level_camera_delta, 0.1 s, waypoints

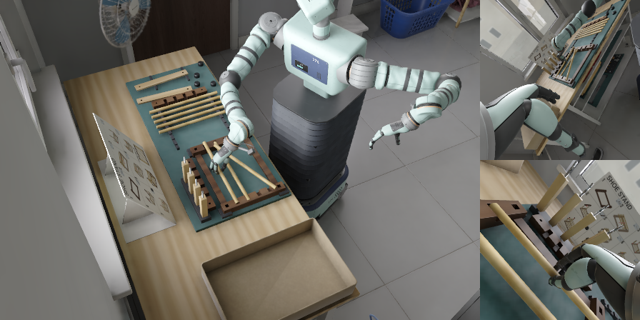R -55 1432 1155, -2 100 2, -87 0 -49, 9, tips 13 31 105, 18 54 107, 2 53 108. L 522 1208 1098, 0 100 0, 99 0 13, 81, tips 13 10 103, 18 -89 104, 3 -90 105. Base. Camera 1489, 1 76 64, 100 -1 0

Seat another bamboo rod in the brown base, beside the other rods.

R502506496499500499491t500509497i500496499m500496499 L500500500500499500500
